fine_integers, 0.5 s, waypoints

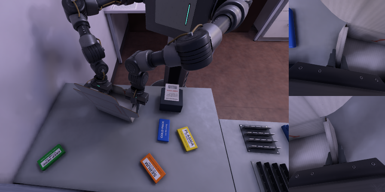R 607 -174 24, 32 5 -95, 18 -98 1, 9. L 567 42 34, 34 7 -94, 18 -98 0, 9. Base. Camera 829 312 701, -45 -35 -82, -56 83 -5
60666,-17386,2432,-30624,-2771,-5127,914,56747,4247,3387,-30463,-2807,-5410,878,0,0,0

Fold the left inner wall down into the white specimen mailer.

60870,-17351,1212,-30524,-2770,-5351,0,56987,4167,1046,-30489,-2833,-5368,732,0,0,-4
